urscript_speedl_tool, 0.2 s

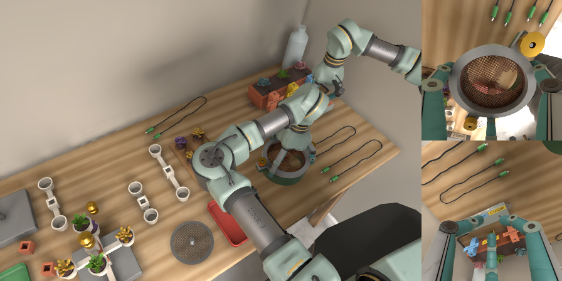R 385 726 734, 0 100 0, -92 0 39, 34, tips 0 -25 147, 21 12 146, -21 12 146. L 254 762 515, 0 100 0, 99 0 -15, 137, tips 0 78 147, 65 -39 147, -64 -39 148. Base. Camera 918, 3 80 60, 100 -3 0

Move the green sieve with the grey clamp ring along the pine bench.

speedl(in_tool([-0.005, -0.004, 0.002, 0.00, 0.00, 0.00]), a=5) # right
rq_move(195) # right
set_thumb([0.000, 0.000, 0.000]) # right
set_index([0.000, 0.000, 0.000]) # right
set_middle([0.000, 0.000, 0.000]) # right
speedl(in_tool([0.004, 0.005, 0.000, 0.00, 0.00, 0.00]), a=5) # left
rq_move(36) # left
set_thumb([0.000, 0.000, 0.000]) # left
set_index([0.005, 0.005, 0.000]) # left
set_middle([0.000, 0.000, 0.000]) # left
set_base([0.015, -0.036, 0.05])
